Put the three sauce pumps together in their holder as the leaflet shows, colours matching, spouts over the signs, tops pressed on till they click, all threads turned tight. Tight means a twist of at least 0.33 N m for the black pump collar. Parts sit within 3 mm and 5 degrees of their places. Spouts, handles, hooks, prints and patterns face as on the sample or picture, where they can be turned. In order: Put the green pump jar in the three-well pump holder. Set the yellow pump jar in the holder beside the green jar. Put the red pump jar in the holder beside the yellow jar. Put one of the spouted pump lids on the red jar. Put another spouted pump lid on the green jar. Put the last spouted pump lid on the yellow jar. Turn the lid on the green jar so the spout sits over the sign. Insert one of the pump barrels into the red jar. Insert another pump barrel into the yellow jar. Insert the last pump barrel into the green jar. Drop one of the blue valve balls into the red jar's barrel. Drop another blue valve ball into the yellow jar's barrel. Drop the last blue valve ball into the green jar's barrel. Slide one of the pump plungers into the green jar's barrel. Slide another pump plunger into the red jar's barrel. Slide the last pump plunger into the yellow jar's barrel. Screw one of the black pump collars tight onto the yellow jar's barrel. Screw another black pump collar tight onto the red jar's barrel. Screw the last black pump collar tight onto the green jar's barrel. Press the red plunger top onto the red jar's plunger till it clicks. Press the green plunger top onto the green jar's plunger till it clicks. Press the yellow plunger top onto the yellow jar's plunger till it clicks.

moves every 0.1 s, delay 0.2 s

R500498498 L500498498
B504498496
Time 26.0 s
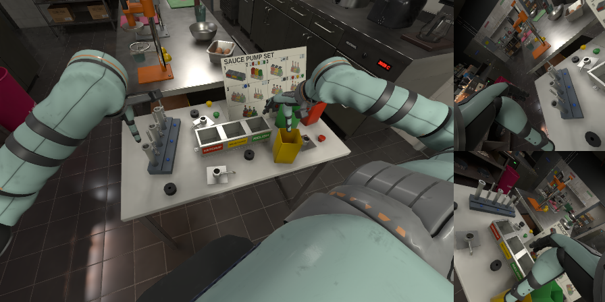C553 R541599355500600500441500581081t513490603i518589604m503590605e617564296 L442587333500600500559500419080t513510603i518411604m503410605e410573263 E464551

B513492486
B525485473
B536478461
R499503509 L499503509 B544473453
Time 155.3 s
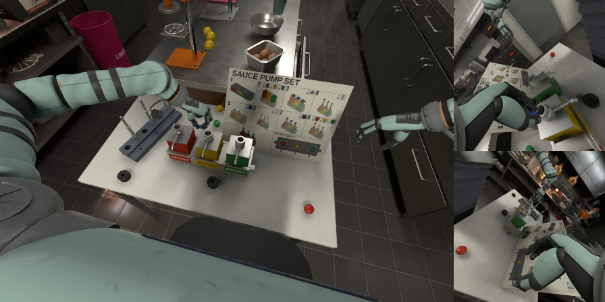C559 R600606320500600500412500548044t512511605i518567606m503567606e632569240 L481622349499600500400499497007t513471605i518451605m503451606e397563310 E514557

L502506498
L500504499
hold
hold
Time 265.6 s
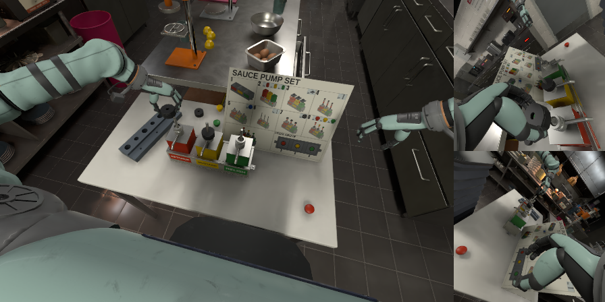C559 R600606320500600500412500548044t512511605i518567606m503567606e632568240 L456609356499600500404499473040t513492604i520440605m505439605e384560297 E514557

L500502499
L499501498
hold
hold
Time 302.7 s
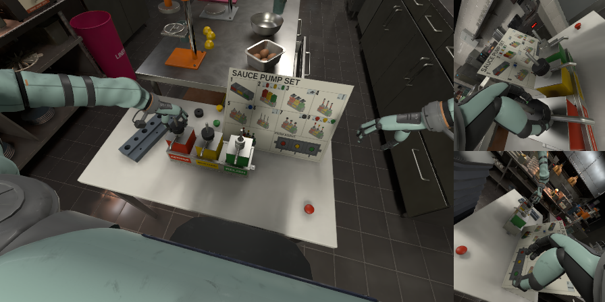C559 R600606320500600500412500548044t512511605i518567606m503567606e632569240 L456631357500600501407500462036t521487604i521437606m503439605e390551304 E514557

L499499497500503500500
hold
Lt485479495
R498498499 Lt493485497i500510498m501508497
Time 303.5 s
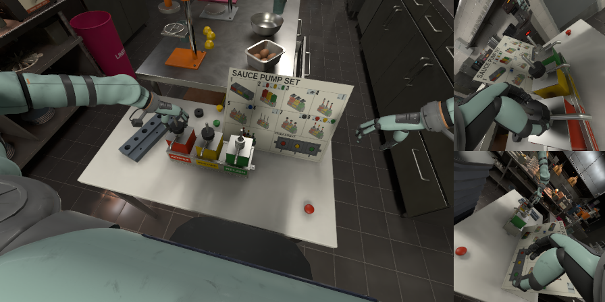C559 R598606320500600500412500548044t512511605i518567606m503567606e632569240 L456631357501600500405501467038t522487604i520436606m504438605e390552304 E514557

R481496492 L499493497t499503500i500498500m500498500
R486497494 L500487497t498505500i500495500m500494500
R491498496 L500479498t495509500i500490499m501488499
R496499498 L500472499t494506500i500492499
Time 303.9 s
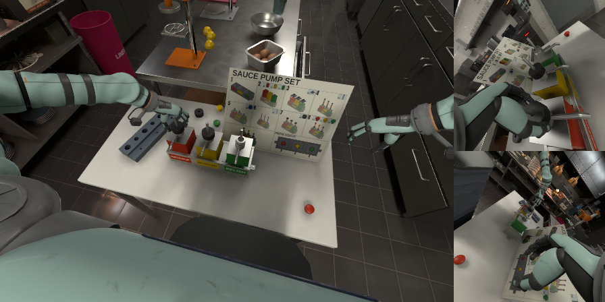C559 R591605317500600500412500548044t512511605i518567606m503567606e633568239 L456629356500600500405500469044t521490604i520433606m504434606e390552304 E514557

R498499499 L500472502t494504500m501494499e499484499
L501476505t496501500i500499500m501499500
L501478515
L501479527
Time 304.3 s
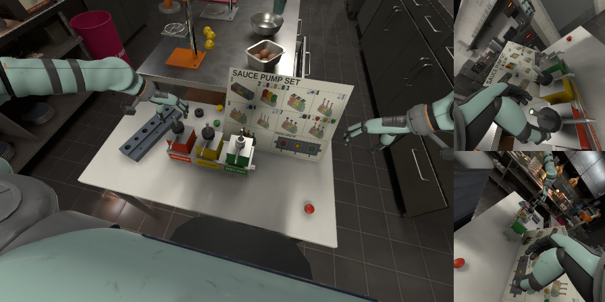C559 R589604317500600500412500548044t512511605i518567606m503567606e633568239 L456618357500600500405500469060t515497604i520424605m505424605e389546303 E514557

L501481538
L502483546
L502486547
L502488544
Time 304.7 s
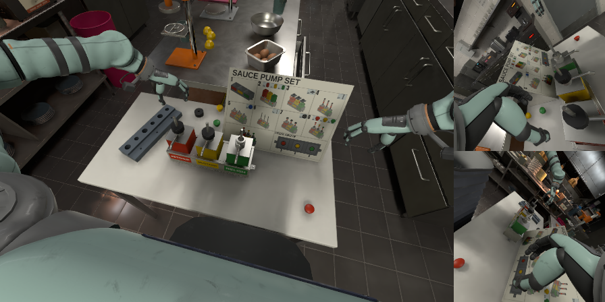C559 R589604317500600500412500548044t512511605i518567606m503567606e633568239 L457610371501600499405500469060t513497604i520424605m505424605e393545308 E514557

L502491537
L501493529
R500498498 L501494521
L500496514
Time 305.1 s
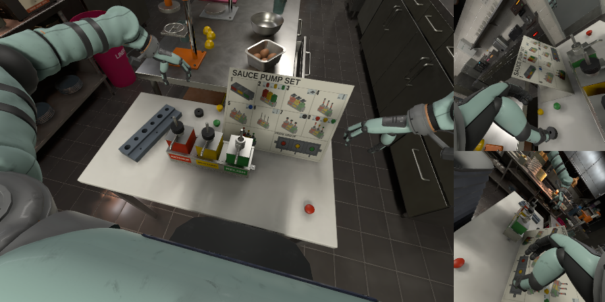C559 R589604317500600500412500548044t512511605i518567606m503567606e632568239 L458606389501600499405501469060t513497604i520424605m505424605e406549317 E514557

L500497508
L500498504
hold
hold
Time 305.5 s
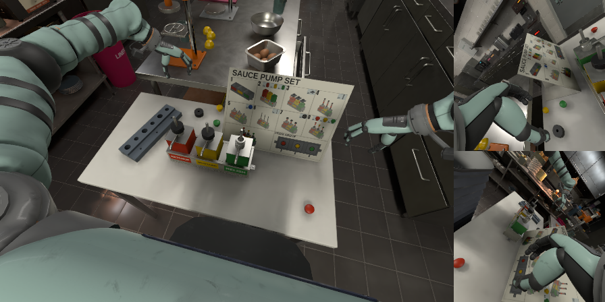C559 R589604317500600500412500548044t512511605i518567606m503567606e632568239 L458605395501600500405500469060t513497604i520424605m505424605e413551322 E514557

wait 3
R500499499
hold
hold
R500499498
hold
B500499500
hold
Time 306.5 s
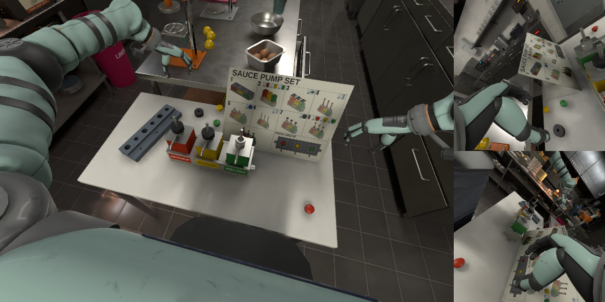C559 R589604317500600500412500548044t512511605i518567606m503567606e633568239 L458605396500600500405500469060t513497604i520424605m505424605e414551322 E514557

hold
hold
hold
hold
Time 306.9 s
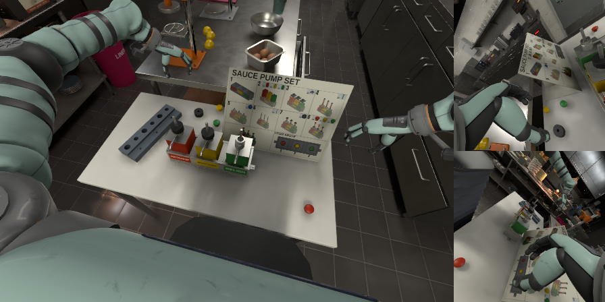C559 R589605317500600500412500548044t512511605i518567606m503567606e632568239 L458605396500600500405500469060t513497604i520424605m505424605e414551322 E514557

R499500499 L499500499
R500504499e500504502 L500504499e501512501
R500509499e501508502 L500509498e500522501
R500514499e502513502 L500515499e499528501
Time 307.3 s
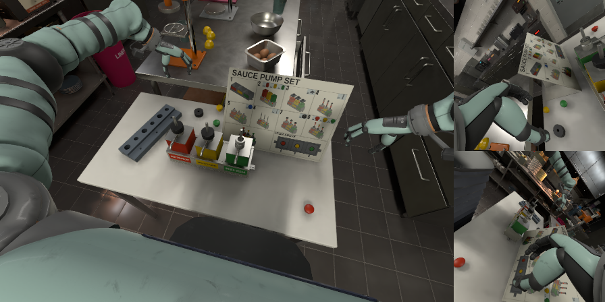C559 R589605317500600500412500548044t512511605i518567606m503567606e633568239 L458605396500600500405500469060t513497604i520424605m505424605e414551322 E514557

R500518499e502517502 L500518499e499531501
R500523499e502520502 L500523499e500533502
R500524500500500500500e501520502 L500524499500500500500e500531502
R499521499e501520503 L500522498e500529502
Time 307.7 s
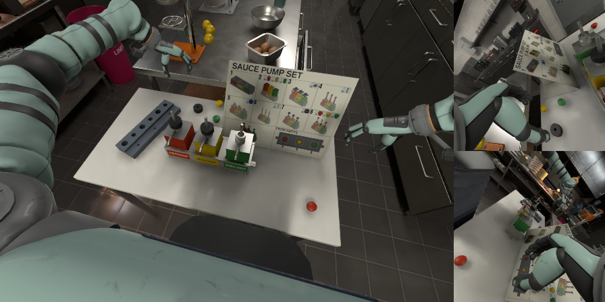C559 R589605315500600500412500548044t512511605i518567606m503567606e633567237 L458605394500600500405500469060t513497604i520424605m505424605e413556321 E514557

R499517498e502517502 L500517499e499524502
R500517498e502517502 L499516499e499523503
R500517499e502518503 L500516499e499524503
R500517499e502518503 L500518499e498524503
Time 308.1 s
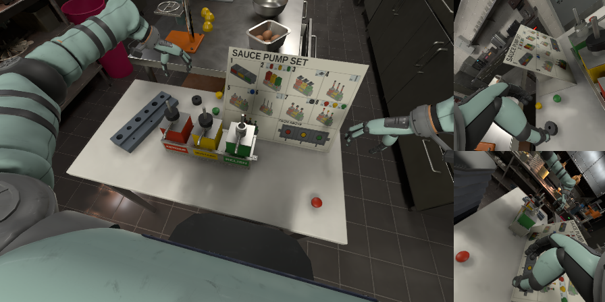C561 R588606312500600499412500548044t512511605i518567606m503567606e633566235 L457607392500600500405500469060t513497604i520424605m505424605e411559318 E514557

R499519499e502519503 L500520498e498526503
R500518499e502518503 L499519499e498525503
R500517499e502517503 L499516499e498523503
R499517499e502517503 L500516498499500500500e498522503
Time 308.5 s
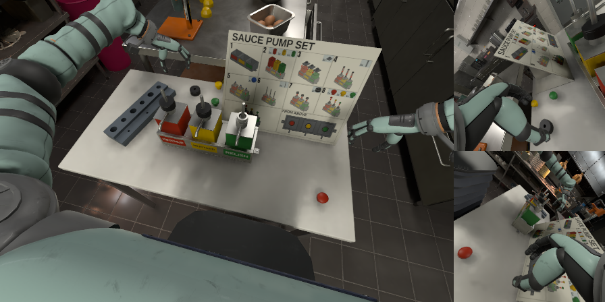C562 R587605309500600499412500548044t512511605i518567606m503567606e633564232 L457606388500600500405500469060t513497604i520424605m505424605e408561315 E514557

R500517499e502517503 L500518498e498523504
R500518499499500500500e503518503 L500518499e497525503
R499520499e503519503 L499520499e497526503
R500519499e503518502 L500519499e497525503
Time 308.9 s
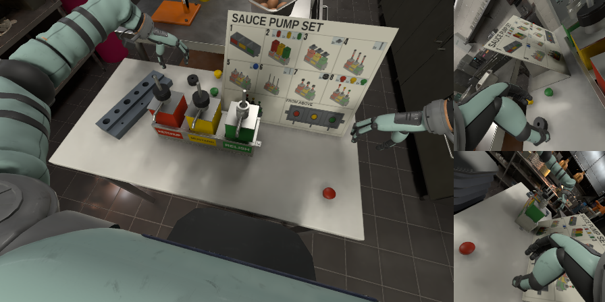C564 R587604305500600500412500548044t512511605i518567606m503567606e634562228 L455605384500600499405500469060t513497604i520424605m505424605e406561312 E514557

R500518499e503517502 L500517499e497524503
R500518499e503518502 L499517499e497525503
R500518499e503517502 L499517499e496525503
R499516498501500500500e503516502 L500516498501500500500e496525503
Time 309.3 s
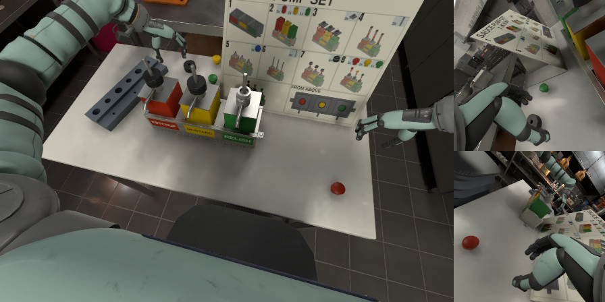C566 R585603300500600499412501548044t512511605i518567606m503567606e634558224 L454603379500600499405500469060t513497604i520424605m505424605e402561308 E514557

R500513498e503513502 L500513498e496523503
R500507499e503509502 L500507498e497518504
L499501499e499511502
hold
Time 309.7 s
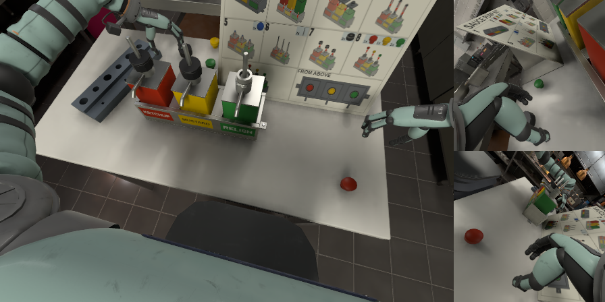C569 R584599294500600500412501548044t512511605i518567606m503567606e634554219 L452600373500600500405500469060t513497604i520424605m505424605e398561303 E514557

R499499498 L500498498
hold
hold
hold
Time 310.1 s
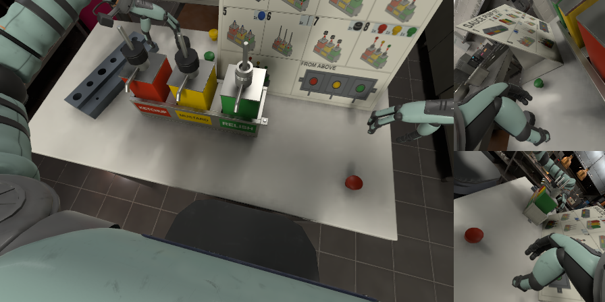C570 R583596293500600500412500548044t512511605i518567606m503567606e634551217 L452597371500600500405500468060t513497604i520424605m505424605e396560301 E514557

E495491
E485469
E473446
E469437
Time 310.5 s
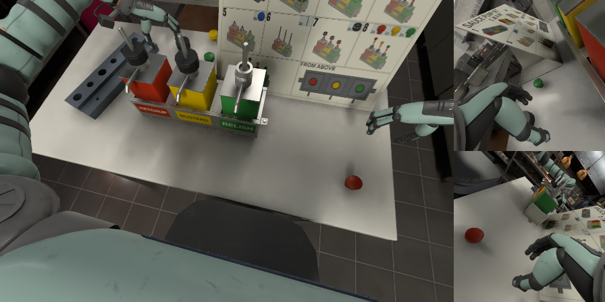C569 R583597293500600499412500548044t512511605i518567606m503567606e634551218 L451597371500600500405500468060t513497604i520424605m505424605e396560301 E513556

E475450
hold
hold
hold
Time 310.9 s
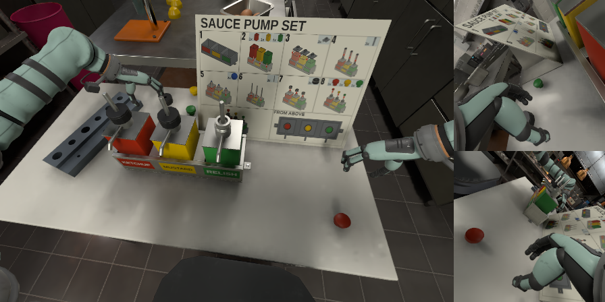C556 R575601298500600500407500537044t512511605i518567606m503567606e635555229 L436601361500600500409500457060t513497604i520424605m505424605e389564285 E507543

hold
hold
hold
L501499503i500499500m500499500
L502499508501499500500t499504500i500495500m500495500
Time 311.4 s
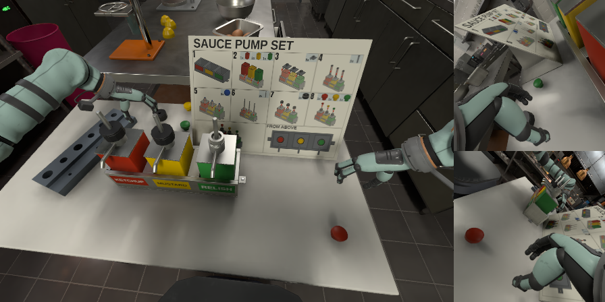C554 R574602299500600500406500535044t512511605i518567606m503567606e634556232 L433602359500600500410500456060t513497604i520424605m505424605e388565282 E506541

L503501515501496500500
L505502522500493500500m500497500
L507504527500491500500
L507506529501490500500t500501500
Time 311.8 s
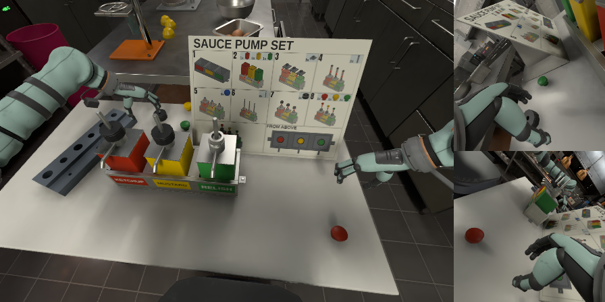C554 R574602299500600500406500535044t512511605i518567606m503567606e635556232 L434603364500600500412500452068t513501604i520420605m506420605e391565285 E506541

L506508525501491500500
L504509518501493500500
L502509511501496501500
L501508505501498501500
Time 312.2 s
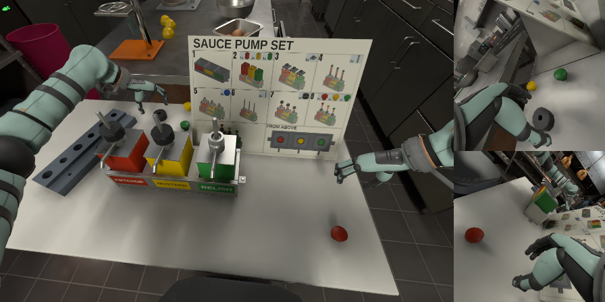C554 R574602299500600499406500535044t512511605i518567606m503567606e634556231 L437606376501600500419500441069t513502604i520420605m506420605e400566292 E506541

L501506501
L500503500500499500500
hold
hold
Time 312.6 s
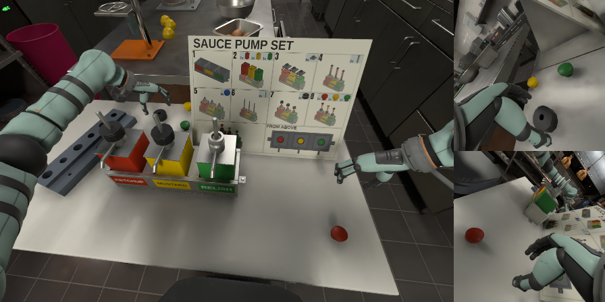C554 R574602299500600500406500535044t512511605i518567606m503567606e634556232 L437610379500600500421500438069t513502604i520420605m506420605e404568294 E506541

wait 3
L500498498
hold
hold
L499499498t500496500i500503500m500503500
L499500497t500494500i500505500m500505500
L499504497500499500500i500505500m500505500
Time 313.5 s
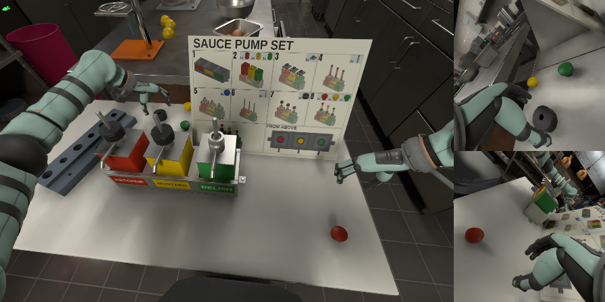C554 R574602299500600499406500535044t512511605i518567606m503567606e634556232 L437610379500600500421500438069t513502604i520420605m506420605e404568294 E506541

L499508498t500495500i500505500m500505500
L500511499t500495500i500505500m500505500
L500512499t500495500i500505500m500505500
L500508499t500495500i500505500m500505500
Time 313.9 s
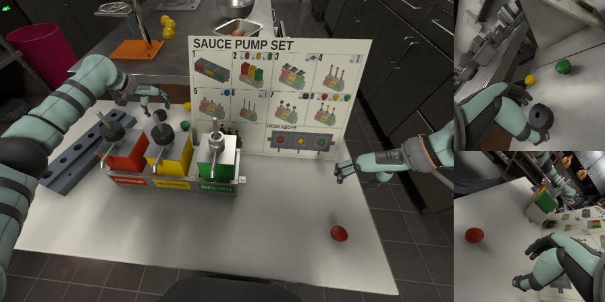C554 R574602299500600499406500535044t512511605i518567606m503567606e634556232 L437613378500600500422500437057t513495604i520426605m505426605e404569294 E506541

L500504499t500495500i500505500m500505500
Lt500495500i500505500m500505500
Lt500496500i500505500m500505500
Lt500496500i500505500m500505500
